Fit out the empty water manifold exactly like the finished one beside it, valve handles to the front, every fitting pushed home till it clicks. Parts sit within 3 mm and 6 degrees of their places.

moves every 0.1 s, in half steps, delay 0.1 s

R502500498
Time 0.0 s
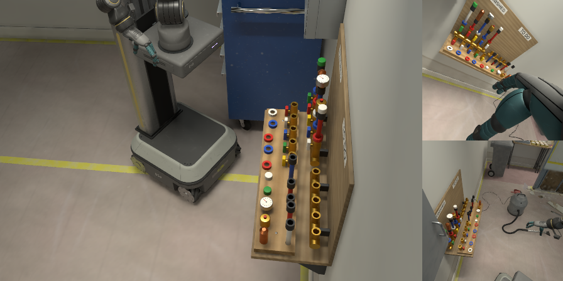C549 R424748564500600500579500438080t513490603i518589604m503590605e435694648

B500498501
B502493503
R500500498 B504487506
B506480509
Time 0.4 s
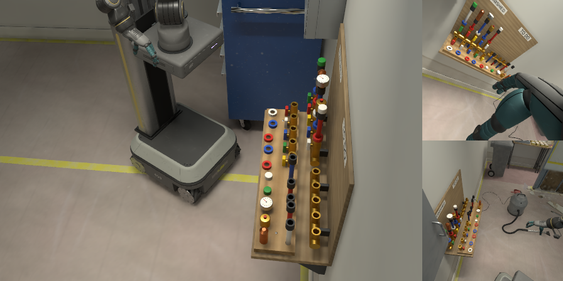C549 R424747562500600500579500439080t513490603i518589604m503590605e434694646

B507473513
B509467516
B511461518
B513456520
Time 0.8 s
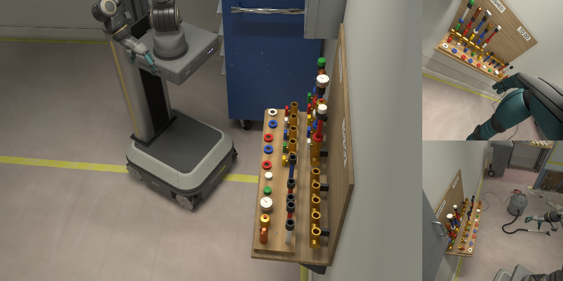C549 R423747549500600500582500443080t513490603i518589604m503590605e429694633

B515451523
B516446526
B517442528
B518438529
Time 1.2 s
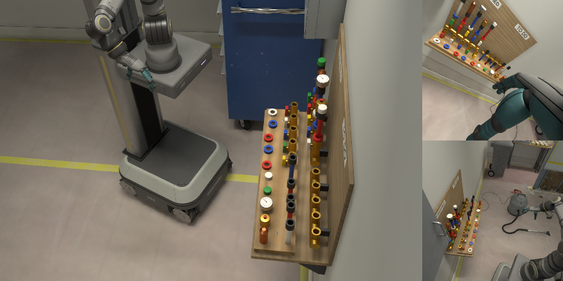C549 R423747526500600500586500449080t513490603i518589604m503590605e423694611

B520436530
B521433531
B521432532
B521430533
